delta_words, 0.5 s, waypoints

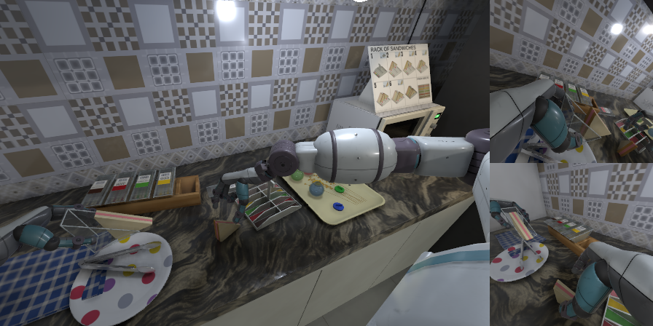R -61 484 431, -31 86 -41, -75 4 66, 47, tips 21 12 153, 21 104 154, 9 54 92. L -397 428 321, 78 55 31, 38 -1 -93, 51, tips 22 -21 153, 30 -93 155, 6 -93 155. Base. Head -34 35. Camera 596, 0 57 82, 100 0 0

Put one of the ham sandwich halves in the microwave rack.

R right 4 down 9 near 1 tipaway 2 cw 5 tipleft 2 open 1t500500500i500500501m500500500 L right 0 close 14t504461489i500526494m500514497 B499500500
